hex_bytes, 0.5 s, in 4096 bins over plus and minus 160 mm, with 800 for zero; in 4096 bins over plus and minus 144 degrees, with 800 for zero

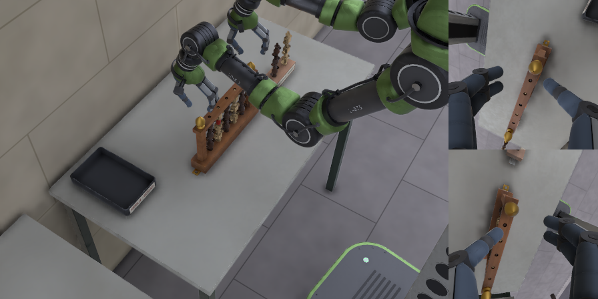R 84 1180 1334, 26 96 -4, 95 -26 -15, 55, tips 0 -36 145, 12 36 147, -12 36 147. L -69 1180 1104, 25 96 -10, -89 27 36, 54, tips 0 36 145, 12 -35 147, -12 -35 147. Base. Camera 1481, 0 78 62, 100 0 0

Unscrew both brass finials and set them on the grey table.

A849A586E8027EE83D9038008008008008008008008008004E47F67FE80181083D9188008008008008008008008008007D4853841
